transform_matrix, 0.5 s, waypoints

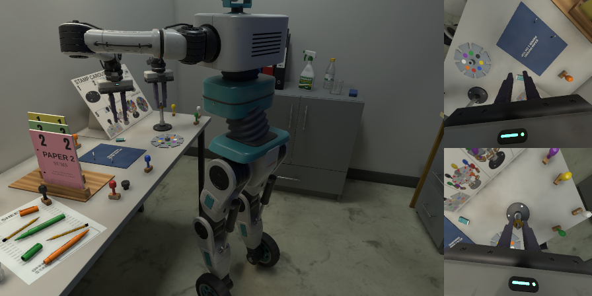R 489 51 881, 0 0 -100, -28 -96 0, 25. L 440 295 886, 0 -1 -100, 30 95 0, 28. Base. Camera -627 837 1313, 60 -67 -44, -74 -68 2
right matrix: 0.960 -0.279 0.004 0.489 -0.280 -0.960 0.003 0.051 0.003 -0.004 -1.000 0.881; gripper: 0.025
left matrix: -0.955 0.297 0.001 0.440 0.297 0.955 -0.005 0.295 -0.003 -0.004 -1.000 0.886; gripper: 0.028
base: 0.000 0.000 0.000

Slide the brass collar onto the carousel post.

right matrix: 0.960 -0.280 0.006 0.489 -0.280 -0.960 0.003 0.051 0.005 -0.005 -1.000 0.879; gripper: 0.036
left matrix: -0.955 0.297 0.001 0.439 0.297 0.955 -0.005 0.294 -0.003 -0.004 -1.000 0.887
